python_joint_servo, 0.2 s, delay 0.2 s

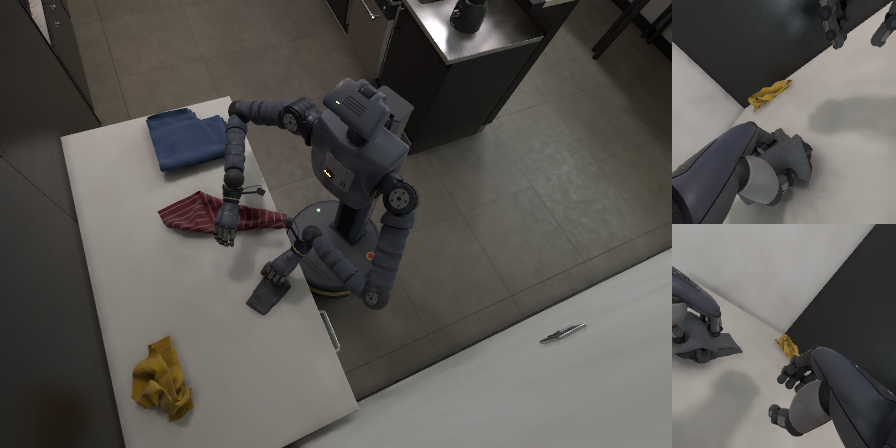R joints 11 58 -33 126 34 -28 20, 486 -157 874, 40 31 -86, 69 52 51, 30, tips 15 24 124, 21 69 125, 4 69 125, -13 70 122, -28 72 109. L joints 54 29 -98 122 -6 -90 94, 453 30 801, 33 -2 -95, -94 7 -33, 10, tips 17 -41 120, 20 -65 125, 4 -66 124, -13 -64 122, -28 -66 110. Torso joints 659. Base. Camera 740 382 2252, -38 -20 -90, -67 74 11
right.servo_j([0.187, 1.006, -0.568, 2.194, 0.602, -0.494, 0.356])
right.gripper.move(0.030)
right.move_thumb(0.015, 0.024, 0.124)
right.move_index(0.021, 0.069, 0.125)
right.move_middle(0.004, 0.069, 0.125)
right.move_ring(-0.013, 0.070, 0.122)
right.move_little(-0.028, 0.072, 0.109)
left.servo_j([0.950, 0.499, -1.708, 2.123, -0.099, -1.569, 1.643])
left.gripper.move(0.010)
left.move_thumb(0.017, -0.041, 0.120)
left.move_index(0.020, -0.065, 0.125)
left.move_middle(0.004, -0.066, 0.124)
left.move_ring(-0.013, -0.064, 0.122)
left.move_little(-0.028, -0.066, 0.110)
torso.move(0.659)
base.move(0.000, 0.000, 0.000)

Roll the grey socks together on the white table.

right.servo_j([0.188, 1.006, -0.568, 2.194, 0.603, -0.495, 0.356])
right.move_thumb(0.015, 0.025, 0.124)
left.servo_j([0.917, 0.492, -1.800, 2.096, -0.361, -1.592, 1.724])
left.gripper.move(0.000)
left.move_thumb(0.019, -0.064, 0.109)
left.move_index(0.020, -0.046, 0.118)
left.move_middle(0.004, -0.055, 0.121)
left.move_ring(-0.013, -0.060, 0.121)
left.move_little(-0.028, -0.063, 0.110)
base.move(0.000, 0.000, -0.001)
